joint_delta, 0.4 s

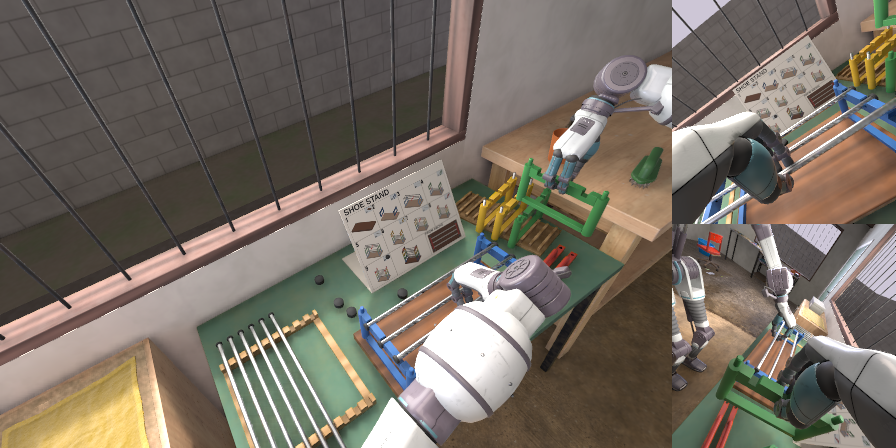R joints 55 67 -37 103 109 -82 -62, 570 -353 331, 0 3 -100, 0 100 3, 12, tips 21 41 153, 34 73 155, 9 74 155. L joints 53 33 -70 129 11 -98 75, 510 1 175, 3 1 -100, -100 -1 -3, 8, tips 21 -43 153, 34 -72 154, 9 -72 154. Torso joints 542. Base. Camera 211 444 918, 68 -30 -67, -51 -85 -13

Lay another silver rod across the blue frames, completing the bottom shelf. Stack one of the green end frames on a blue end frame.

R500500500500500500500488t501512496i498492497m500495498 L491498491488487508499492t501490497i499504499m500504498 B500500500
